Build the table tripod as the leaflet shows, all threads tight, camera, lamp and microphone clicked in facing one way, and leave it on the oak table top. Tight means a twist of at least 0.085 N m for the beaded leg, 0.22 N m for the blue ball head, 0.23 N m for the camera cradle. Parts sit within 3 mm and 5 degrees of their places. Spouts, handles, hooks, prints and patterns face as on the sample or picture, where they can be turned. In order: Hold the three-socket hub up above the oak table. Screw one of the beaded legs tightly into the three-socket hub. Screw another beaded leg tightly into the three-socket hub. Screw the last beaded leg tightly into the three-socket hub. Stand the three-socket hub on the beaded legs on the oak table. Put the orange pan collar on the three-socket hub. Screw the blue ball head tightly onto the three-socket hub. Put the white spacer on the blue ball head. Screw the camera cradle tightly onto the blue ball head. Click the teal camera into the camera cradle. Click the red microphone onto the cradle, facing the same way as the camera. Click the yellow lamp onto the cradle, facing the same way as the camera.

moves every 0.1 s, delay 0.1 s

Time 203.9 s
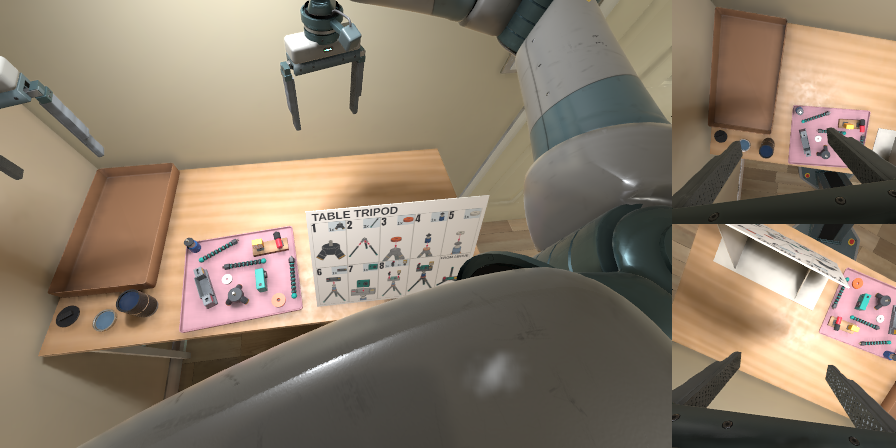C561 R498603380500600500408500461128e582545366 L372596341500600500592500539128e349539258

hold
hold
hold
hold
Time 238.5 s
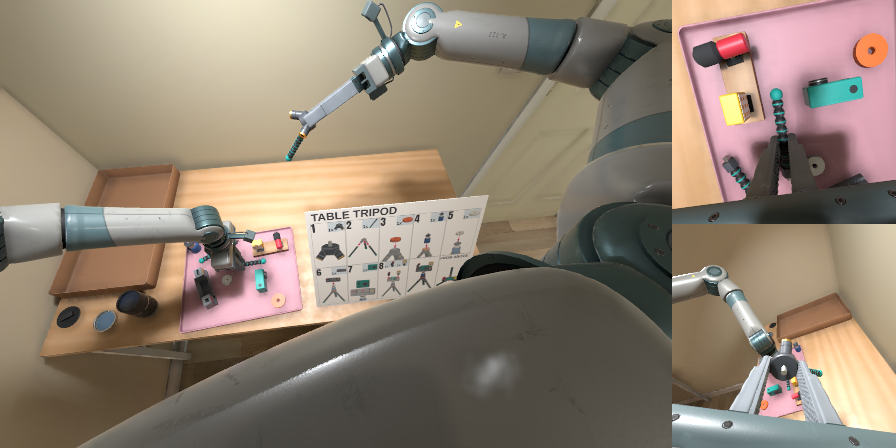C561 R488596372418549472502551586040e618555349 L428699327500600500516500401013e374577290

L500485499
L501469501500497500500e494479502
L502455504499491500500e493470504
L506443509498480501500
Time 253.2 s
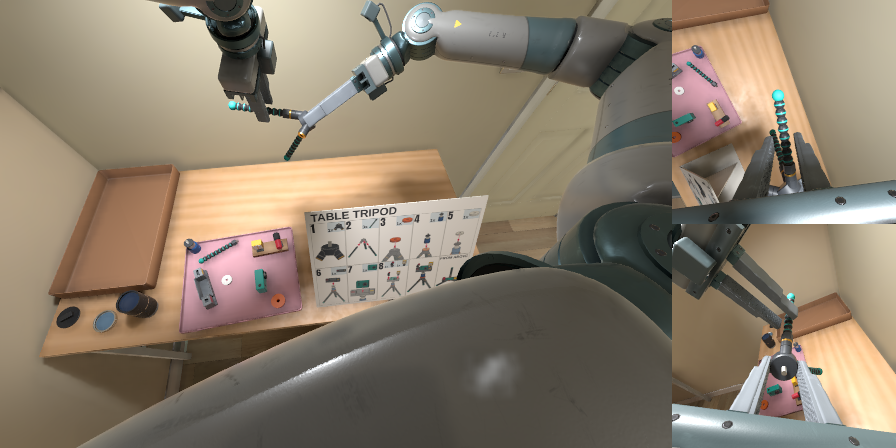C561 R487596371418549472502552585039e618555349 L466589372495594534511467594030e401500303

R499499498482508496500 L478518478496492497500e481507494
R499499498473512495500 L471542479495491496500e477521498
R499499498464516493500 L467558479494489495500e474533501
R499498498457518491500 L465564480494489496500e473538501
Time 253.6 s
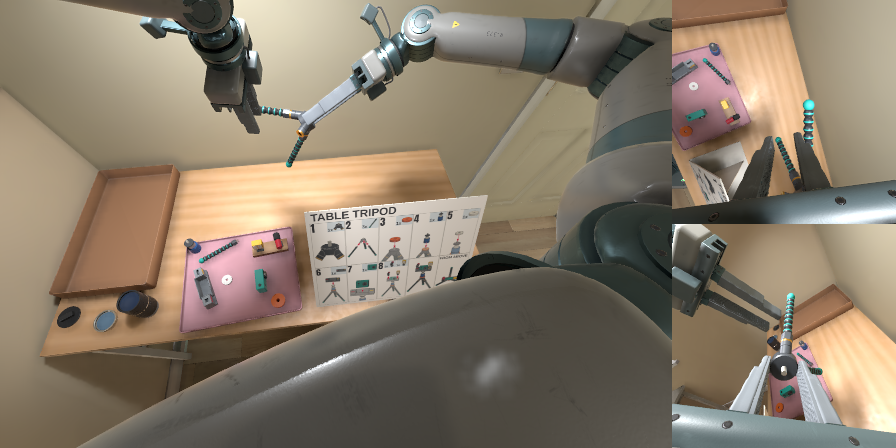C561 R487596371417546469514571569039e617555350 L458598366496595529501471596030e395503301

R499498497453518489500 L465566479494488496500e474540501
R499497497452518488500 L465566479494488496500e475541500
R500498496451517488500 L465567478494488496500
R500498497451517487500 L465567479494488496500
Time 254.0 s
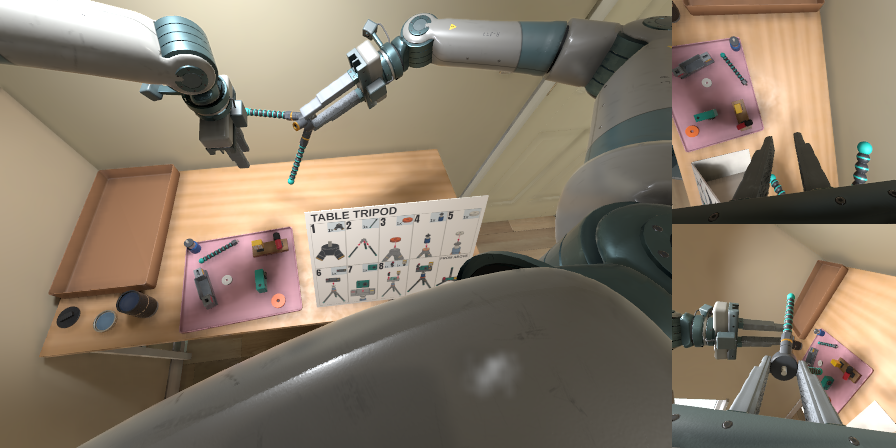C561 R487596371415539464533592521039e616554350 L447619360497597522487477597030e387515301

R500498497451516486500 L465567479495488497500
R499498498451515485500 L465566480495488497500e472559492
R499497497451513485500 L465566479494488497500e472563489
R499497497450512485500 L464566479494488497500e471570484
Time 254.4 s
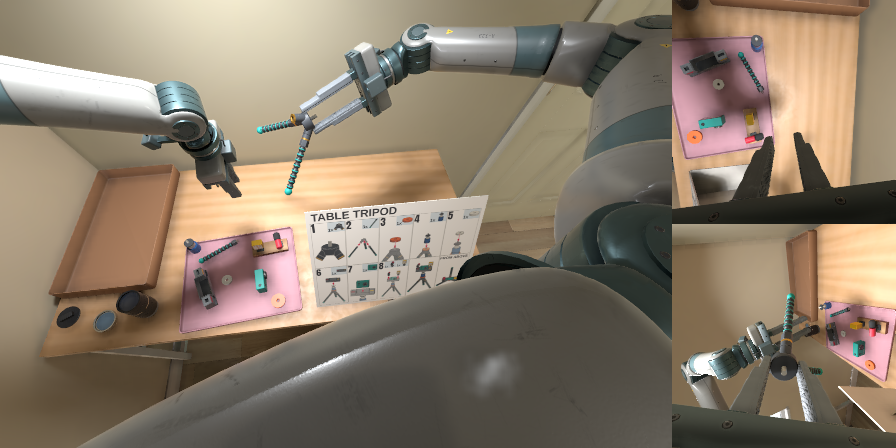C561 R488596370414531459546582465039e615554351 L436640354498599516474484595030e378532299

R499497497450511484500 L464566479494488498500e476565483
R500498497450510484500 L464567479494488498500
R500498498450509483500 L465566480494488498500e483563479
R500498498451508483500 L465566480494488498500e487559480
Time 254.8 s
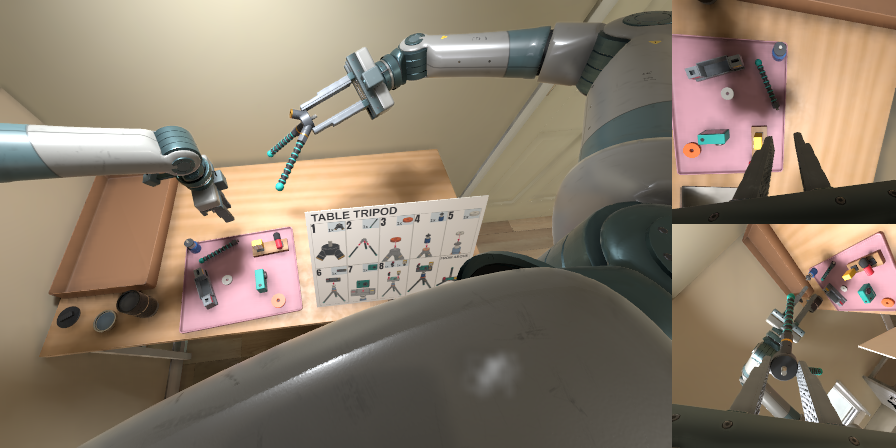C561 R488595370413522455550542424039e613554353 L425661349499600509462492592030e371552293

R500497498454506483500 L465566479494488499500e491554481
R499498497458505484500 L466564480495489499500e495545484
R500498498467503488500 L471557483496490499500e500537490
R500498498477502491500 L477548486497492499500e502531492
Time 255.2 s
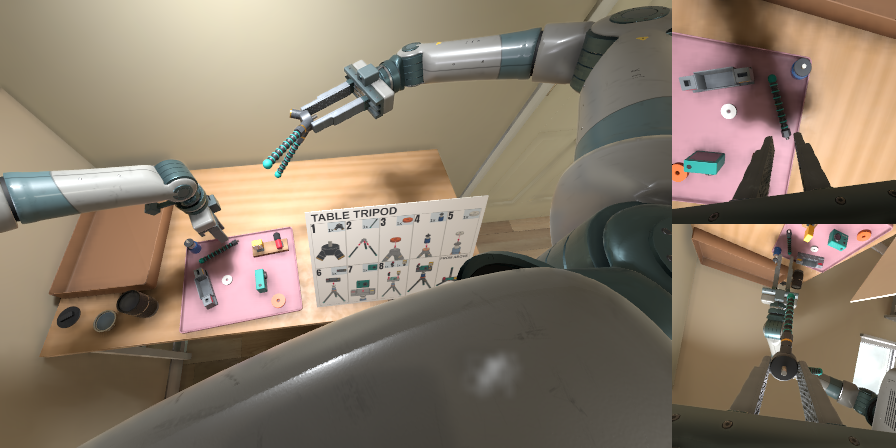C561 R488595370414514452548494412039e610553355 L415682343500600502450498587030e369567288

R500498498487501495500 L485534490498495500500
L492521494
hold
hold
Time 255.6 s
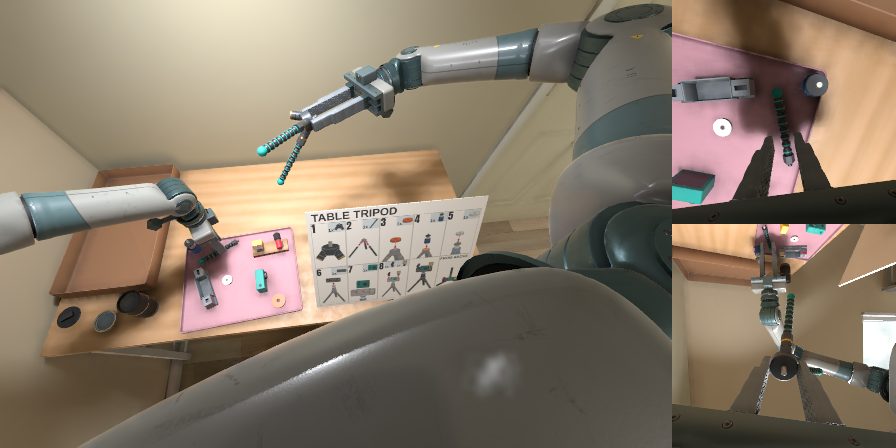C561 R488595370414512451547482413039e609553355 L411691341500600500446500584030e369573286

hold
hold
L499504499
L499510499500499500500
L500517499
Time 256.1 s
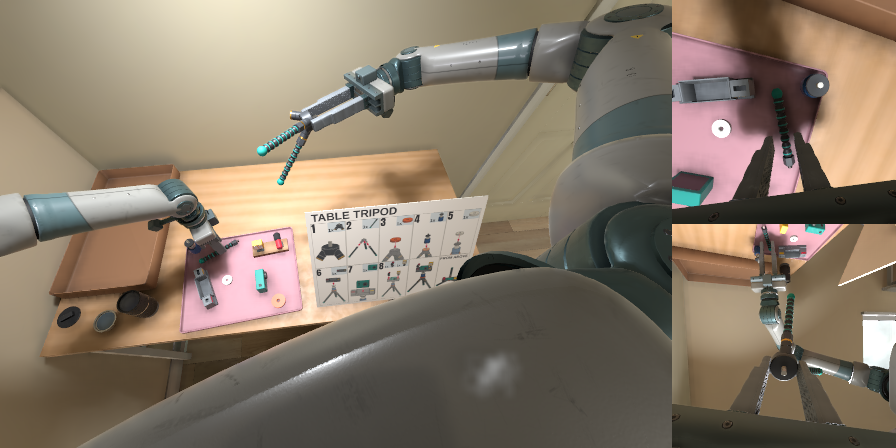C561 R488595370414512451547482413039e609553355 L411692341500600500446500584030e369574286

L500520499
L500517499500499500500
L500512499
hold
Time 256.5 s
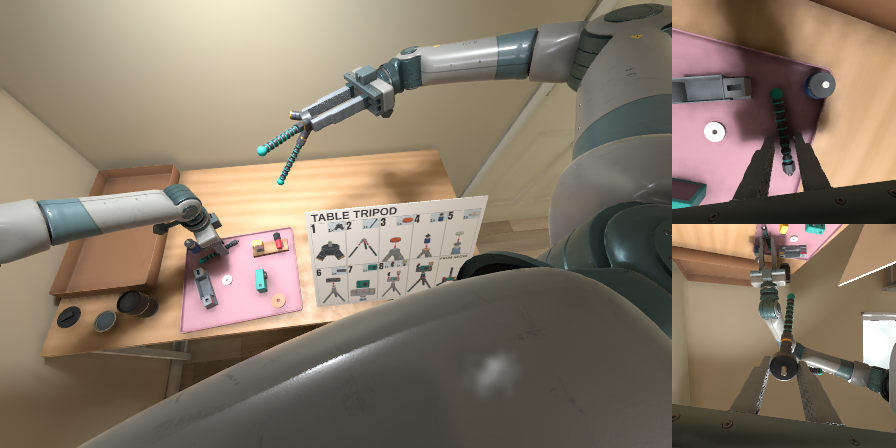C561 R488595370414512451547482413039e609553355 L411698341500600499446500584030e371578287

L500502499
hold
hold
hold
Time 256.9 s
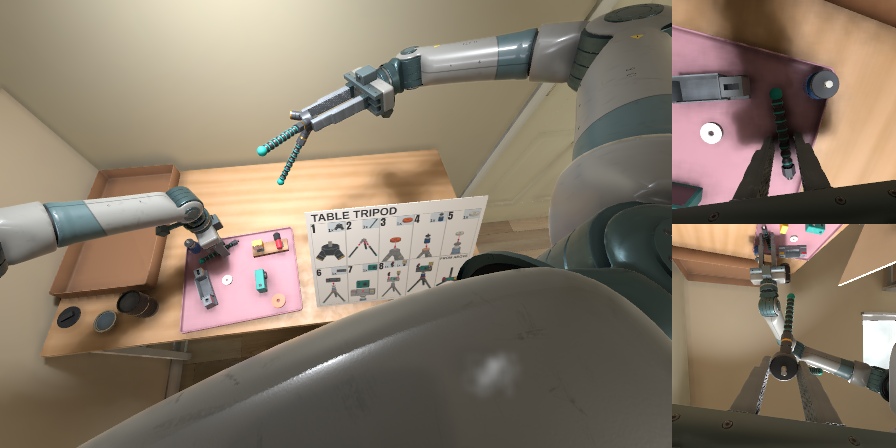C561 R488595370414512451547482413039e609553355 L411699341500600500445500584030e372579287

L500499498501500500477
hold
hold
hold
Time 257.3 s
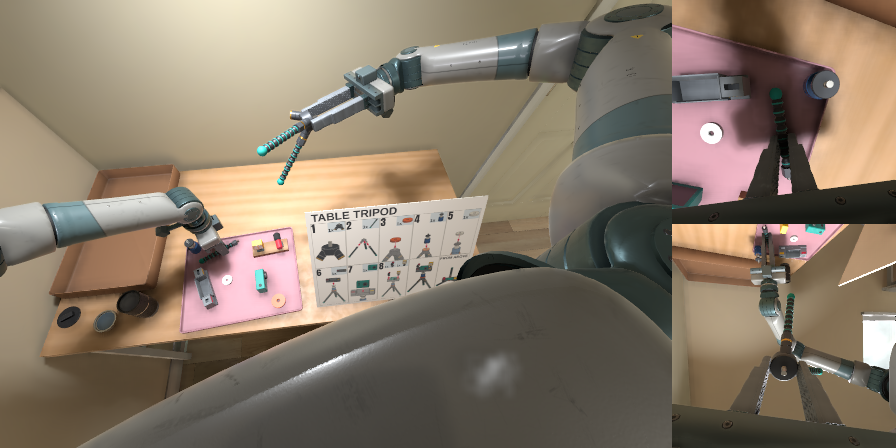C561 R488595370414512451547482413039e609553355 L411699341500600500445500584013e372579287

L499499499
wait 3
L500493499
L502485500499501500500
L506471504499503500500e499482507
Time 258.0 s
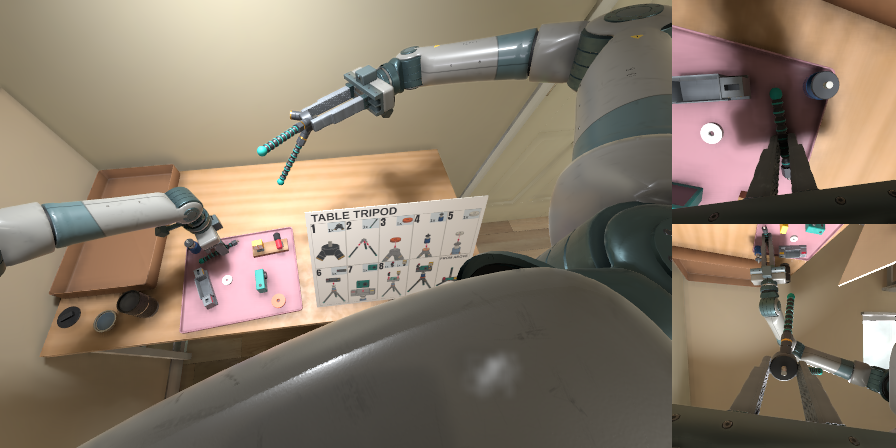C561 R488595370414512451547482413039e609553355 L411698341500600500445500584013e371578286

L511458508498505501500e502473513
L519446513497508501500e507467520
L524439516495510502500e513463525
L529435519494512501500
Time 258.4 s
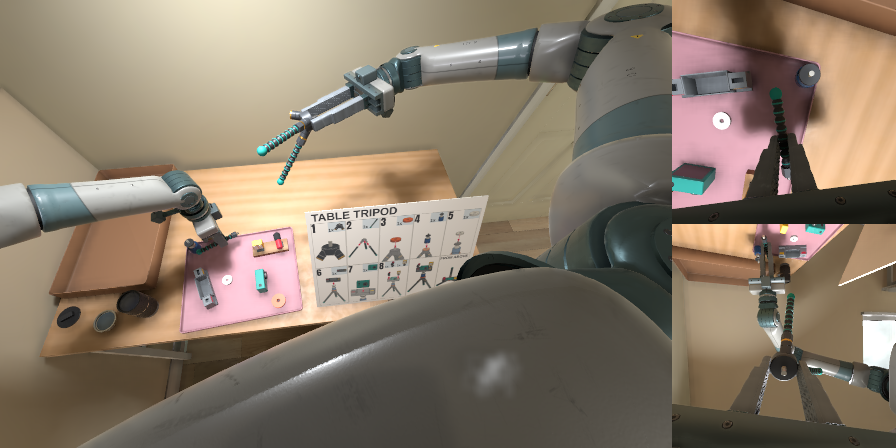C561 R488595370414512451547482413039e609553355 L416683345499600498452501587013e372568291

L530434521494512501500
L531434521494513501500
L531434521494513501500e528465528
L531434521494513501500e530465527
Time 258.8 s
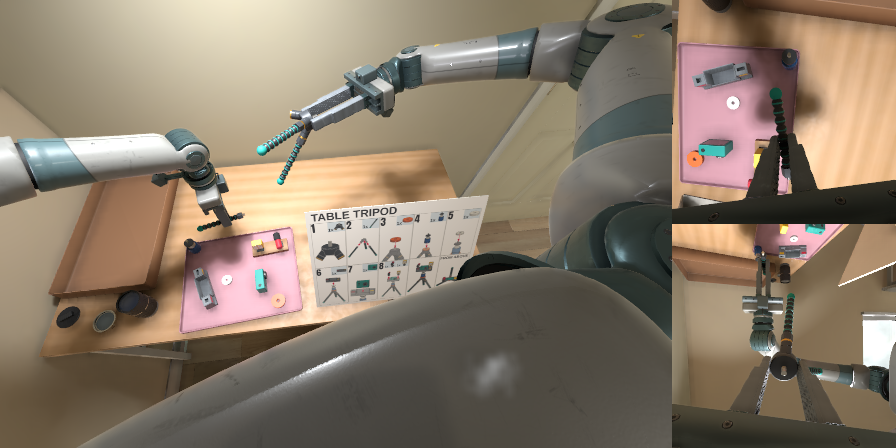C561 R488595370414512451547482413039e609553355 L425663352497600492464507593013e378557299

L531434521494513501500e532465527
L531434521494513501500e534467526
L531434521494513501500
L531433522494513500500
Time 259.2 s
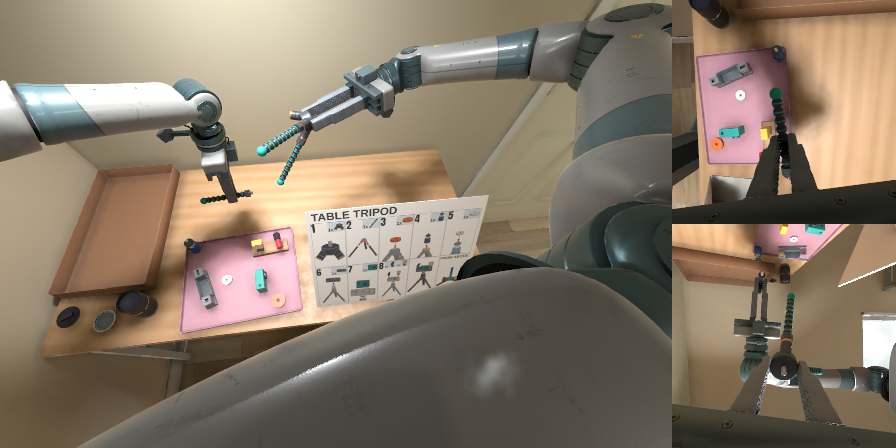C561 R488595370414512451547482413039e609553355 L435642359494599486478512597013e388545307

L531434521494513500500
L531435521494513500500
L531434521493513500500e548473520
L531434520493513500500e552474520
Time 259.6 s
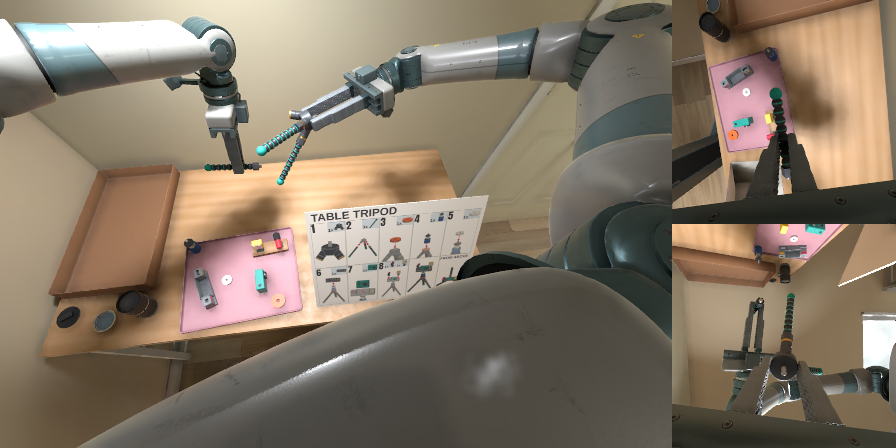C561 R488595370414512451547482413039e609553355 L445622366491598480491519598013e400537313

L531434520493513499500e556474519
L531437519494512499500
L530443517495511499500
L528455513496509499500
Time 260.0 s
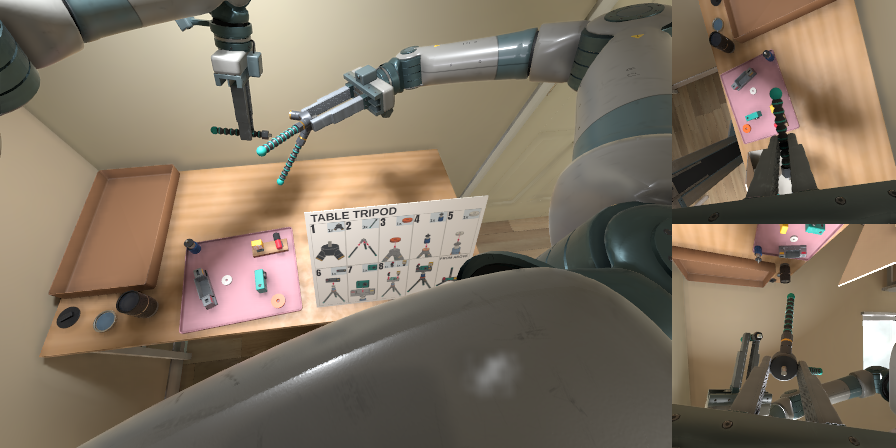C561 R488595370414512451547482413039e609553355 L455602373489596474505526596013e416528318

L524468507497507500500
L517481503
L511491500
L506496498
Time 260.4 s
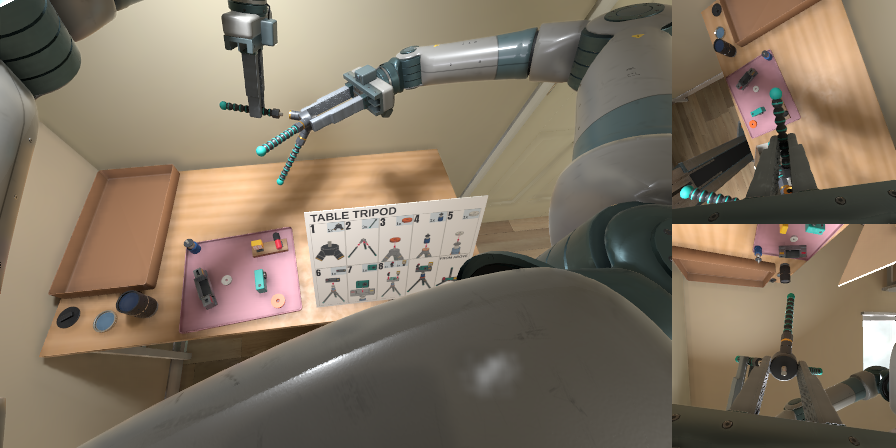C561 R487595370414512451547482413039e608553355 L461594375488595472510529595013e426526320

hold
hold
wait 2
L501499497500500499500
L502499497
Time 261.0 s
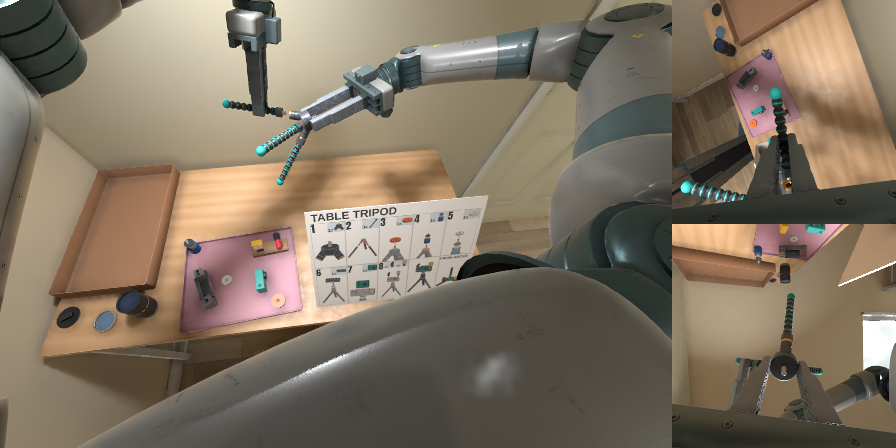C561 R488595370414512451547482413039e609553355 L463594375488595472511529595013e427526320

L504499496
L506499495500500499500
L508499495
L508499496
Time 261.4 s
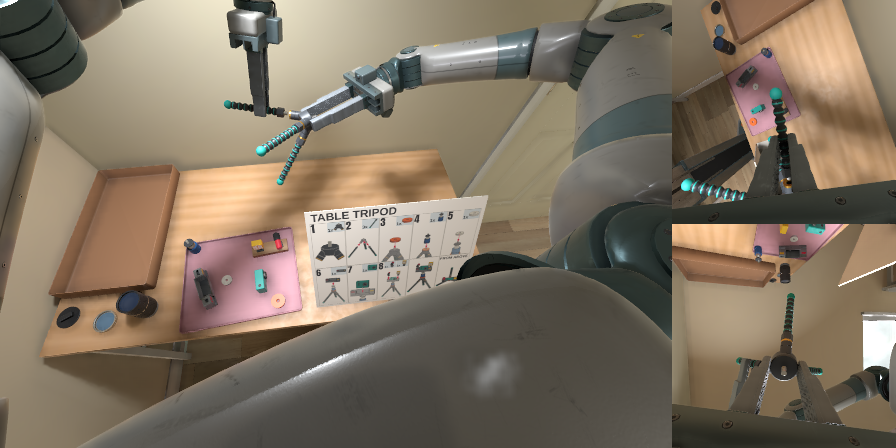C561 R488595370414512451547482413039e609553355 L464594374489595472511529595013e427526320

L506500497503500499500
L504500498508500499500
L501500499517501498500
L500499499524502497500e453479483
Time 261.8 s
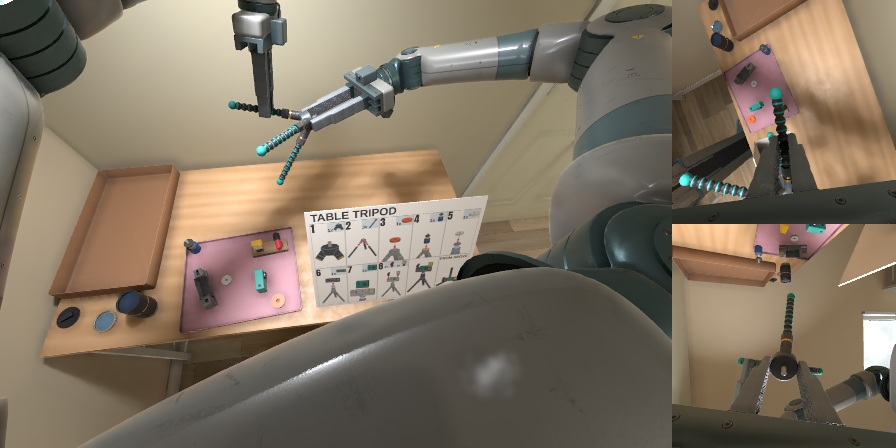C561 R488595370414512451546482413039e609553355 L466594374489597476511525596013e423524318

L499499498525503496500
L500498498522502497500
L501498498514502498500
hold
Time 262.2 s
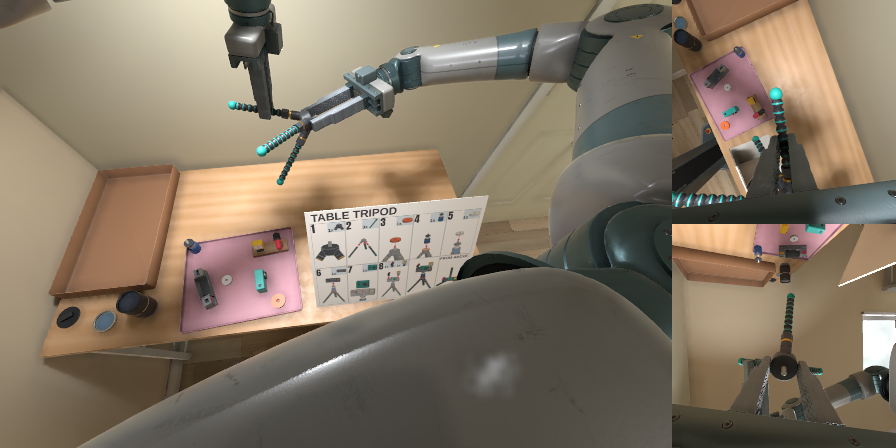C561 R488595370414512451547482413039e609553355 L466594375493600502514499599013e409518313

hold
hold
hold
L500499497
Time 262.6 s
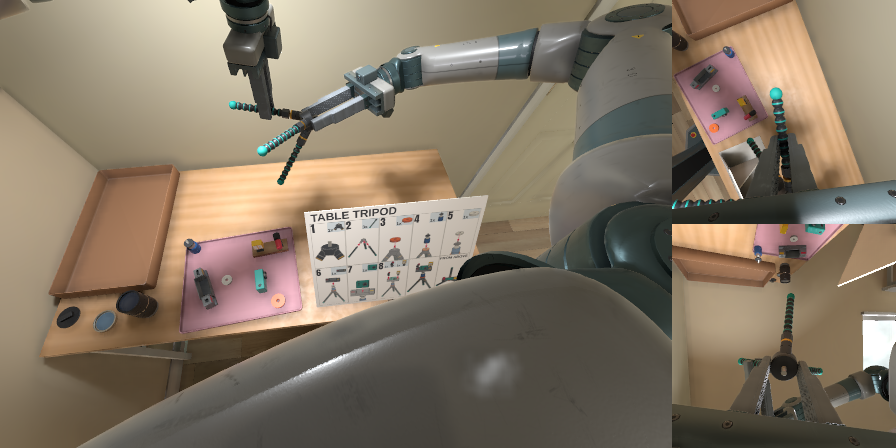C561 R488595370414512451547482413039e609553355 L466594375493600506514495599013e408518313

L500499497500500500510
L500499497500500500505
hold
hold
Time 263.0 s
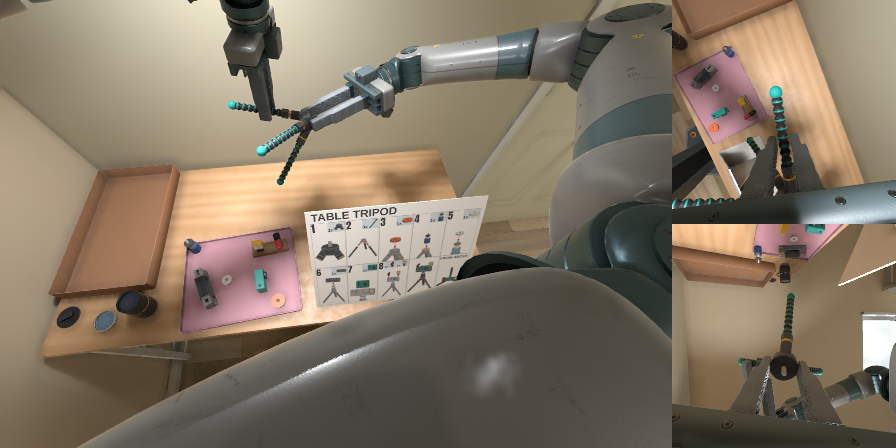C561 R488595370414512451547482413039e609553355 L466594375493600506514495599018e408518313

hold
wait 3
L500500501506500499500
L500503505511501499500
L499519509515501498500
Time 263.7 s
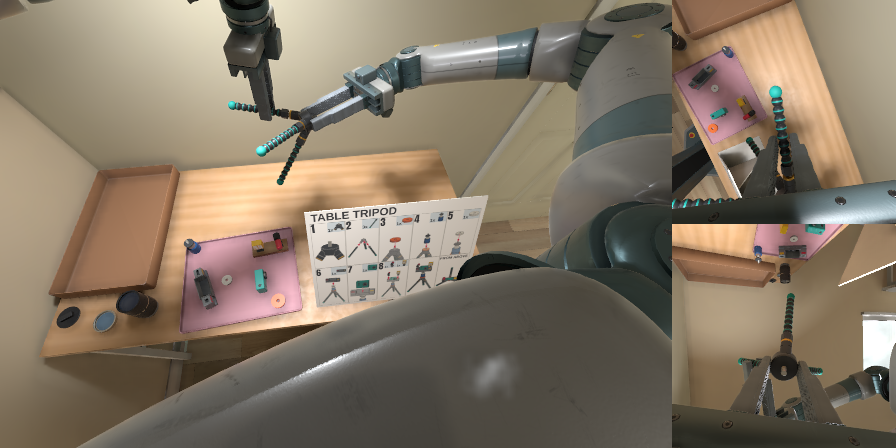C561 R488595370414512451546482413039e609553355 L466594375494599510514491599018e407518312

L498537512516501498500
L497551514512501498500e491528503
L497554513
L497541506
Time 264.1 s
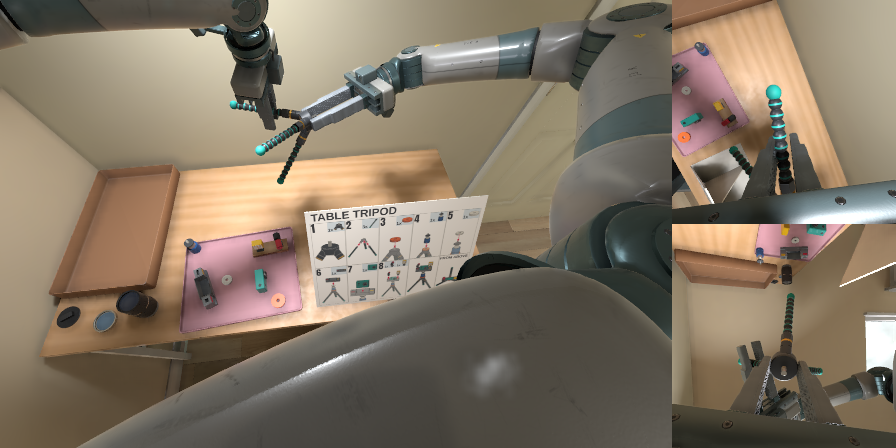C561 R488595370413513452545482413039e609553355 L466607380496597524515477596018e403524312

L497523496
L499494488
L500470484
L501452483
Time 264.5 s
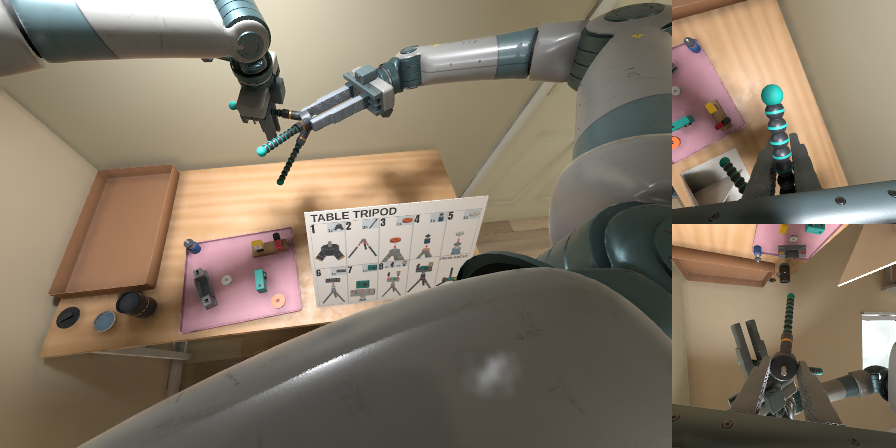C561 R488595369414512450548482414039e609553355 L466610378496597525515476596018e401525311

L501447484e496469490
L501459490
L501475497
L500489500
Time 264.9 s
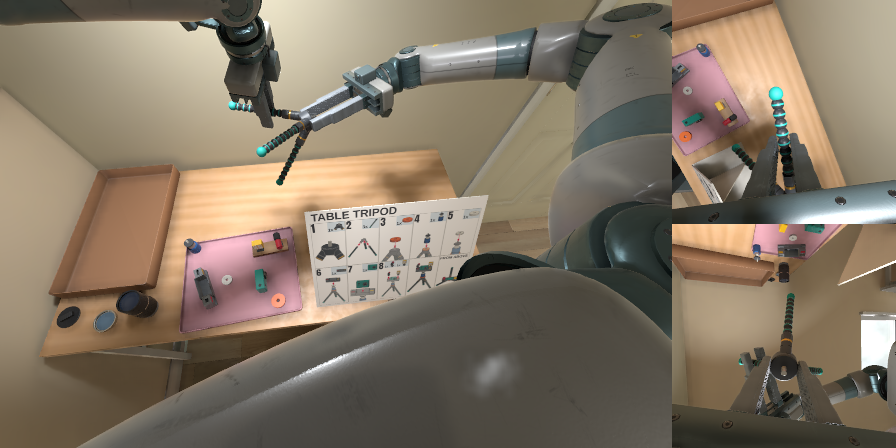C561 R488595370414512451547482414039e609553355 L466597375496597525515476596018e401517309

R500499500499501500500
hold
hold
hold
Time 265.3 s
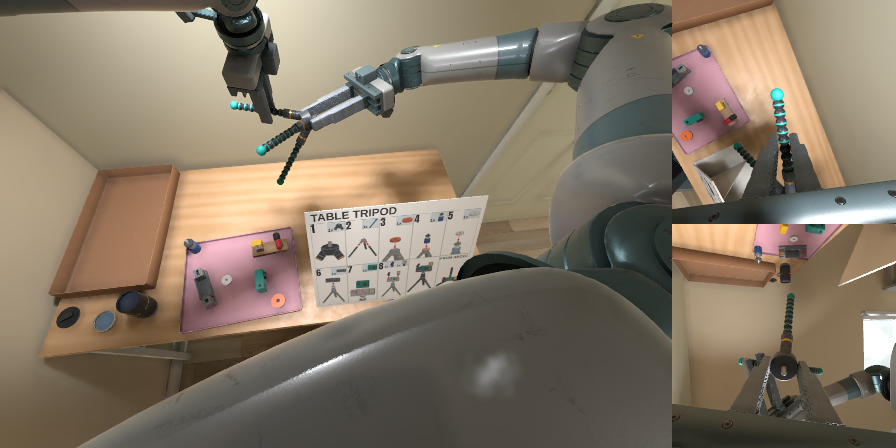C561 R488595370413512451546481413039e609553355 L466596375496597525515476596018e401516309

L500501501
L500504505
L500510506
L499514505
L499514499
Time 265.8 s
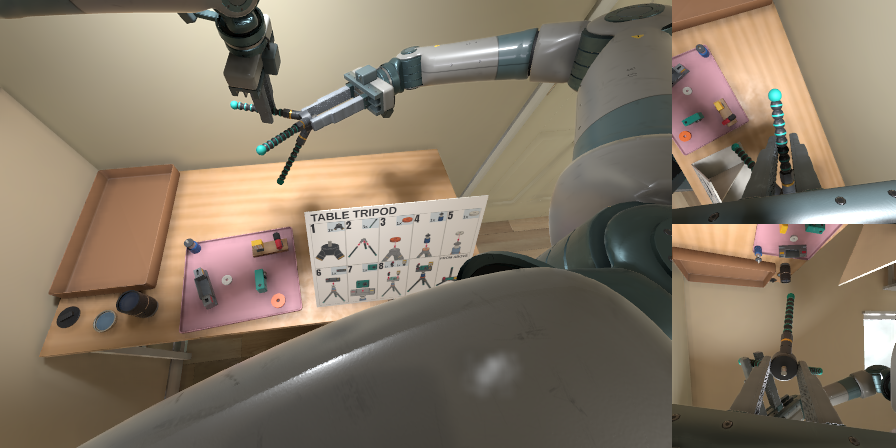C561 R488595370413512452545481413039e609553355 L466598377496597524515476596018e402518310

L498509492499500500500
L497498487491499501500
L498489486481498503500
L499487490472498504500
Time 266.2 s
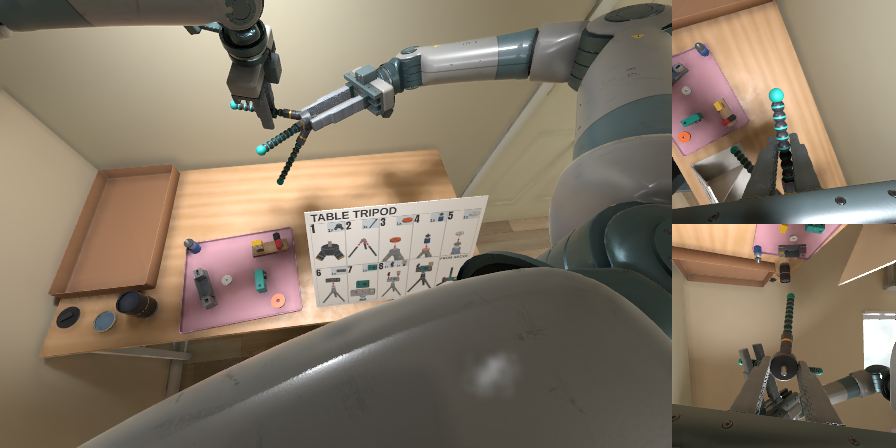C561 R488595370414512451547481414039e609553355 L466600376496598520515481597018e403519311

L501490494468498504500
L502494495467498504500
L501496494468498504500
L500497493477498503500
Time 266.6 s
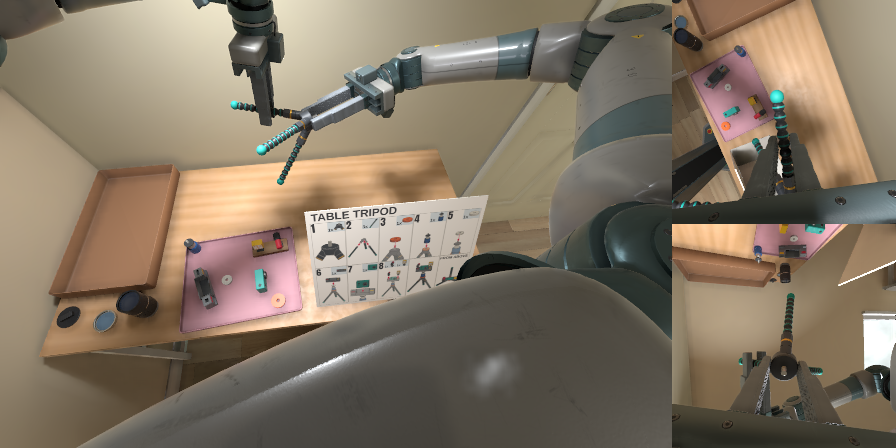C561 R488595370413512451546481413039e609553355 L466597374490599486512515598018e420524318

L499497494487499501500
hold
hold
hold
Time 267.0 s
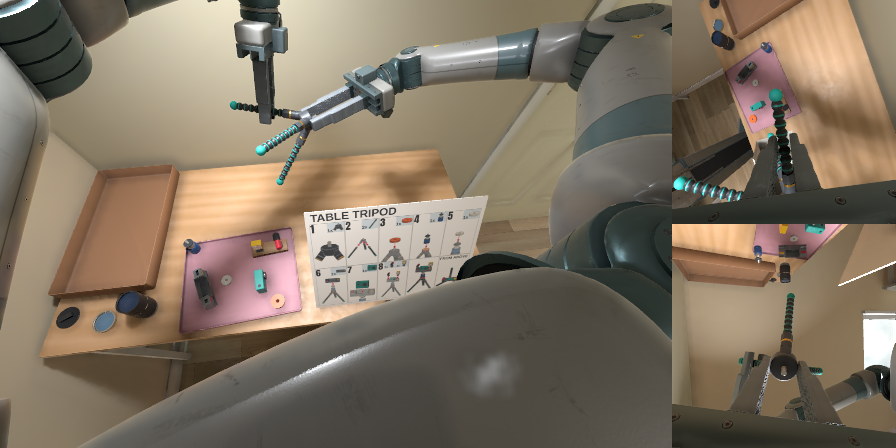C561 R487595370413512451546481413039e609553355 L466597373489595470511531595018e427527320

L500500499500500501500
R500499499 L500500499
hold
L499499498500500500492
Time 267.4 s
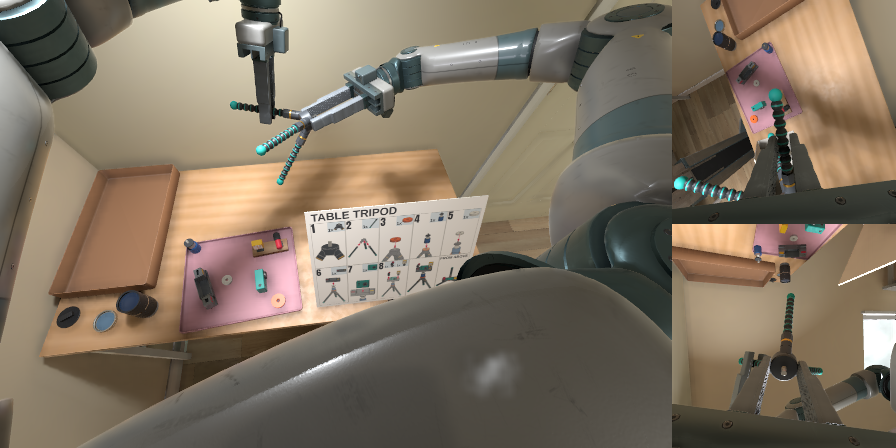C561 R488595370413512451546481413039e609553355 L466597373489595470511531594018e428528320

hold
L499498497
hold
L500499497500500500496
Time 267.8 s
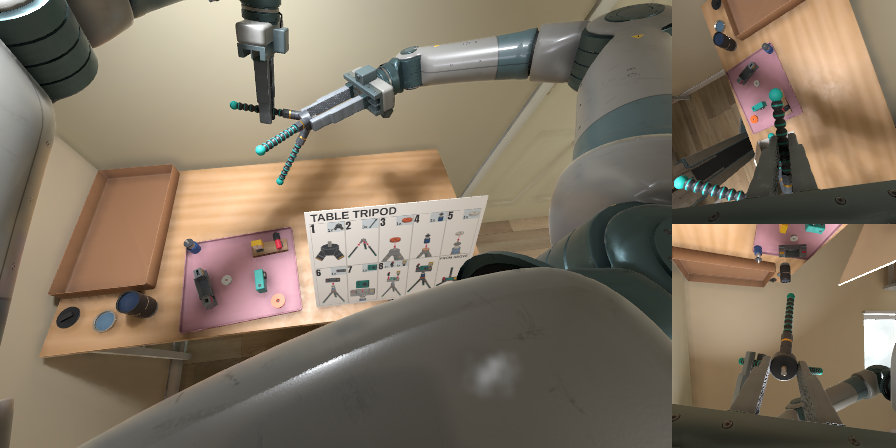C561 R487595370413512451546481413039e609553355 L466597373489595470511531594013e428528320

hold
hold
hold
hold
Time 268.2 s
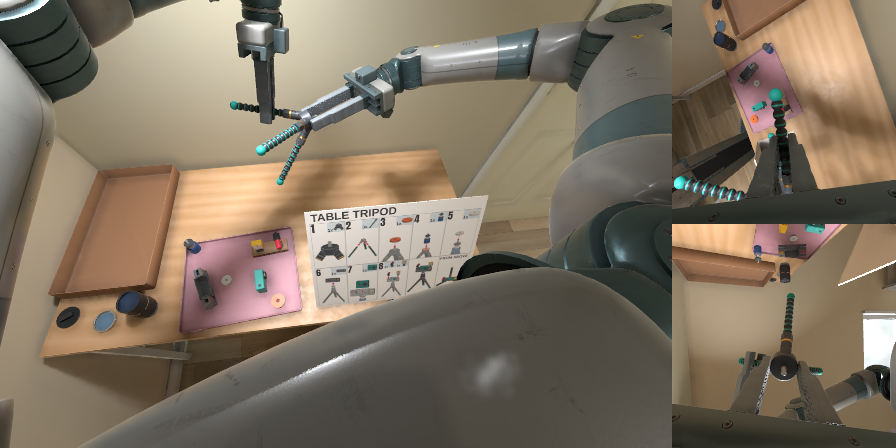C561 R488595370414512451546481413039e609553355 L466597373489595470511531594013e428528320

hold
hold
L499498497
hold
hold
L499499497
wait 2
L499499498504501499500
L499499499509501498500e483490495
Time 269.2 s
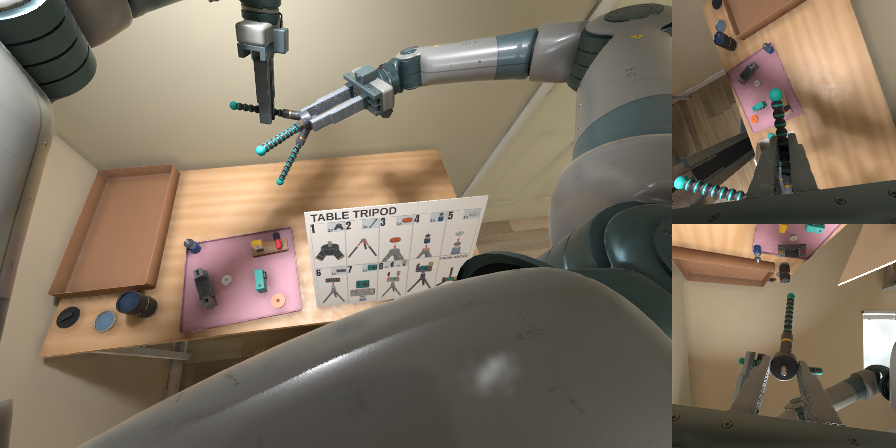C561 R487595370414512451546481413039e609553355 L466597373489595471510531595013e427528320

L499499501517502498500
L499500502524502497500
L499499503528503496500
L500499503531503495500
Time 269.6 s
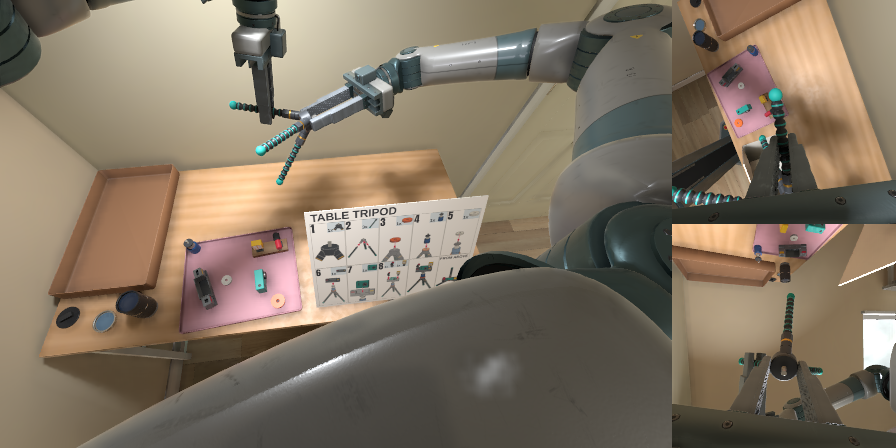C561 R487595370414512451547482413039e608553355 L466597374491599492513509599013e415521316

L500498503531503495500
L501498503531503495500
L501497503526503496500
L502497502521502497504
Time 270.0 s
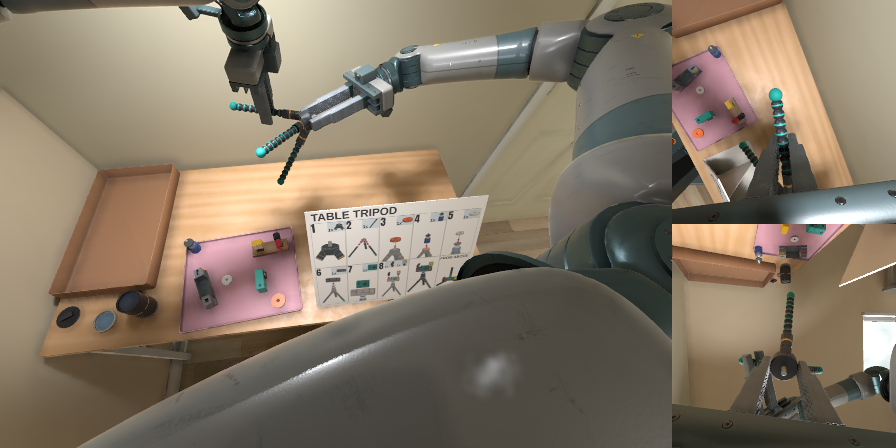C561 R487595370414513451547482413039e609553355 L466597376496597524515477596014e402516310

L501497500513502498500
hold
hold
hold
